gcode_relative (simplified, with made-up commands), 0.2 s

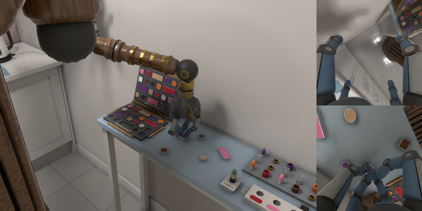R 508 -366 26, 0 0 -100, 16 99 0, 7, tips 0 -10 178, 34 0 132, 0 17 178, 17 0 149. L 642 258 329, 0 0 -100, 0 -100 0, 195, tips 0 110 179, 110 0 179, 0 -110 179, -110 0 179. Base. Camera -353 -693 709, 76 39 -52, 46 -89 0

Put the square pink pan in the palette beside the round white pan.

T1 G91 G1 X0.1 Y0.5 Z3.9 A0.0 B0.0 C0.0 S0.0
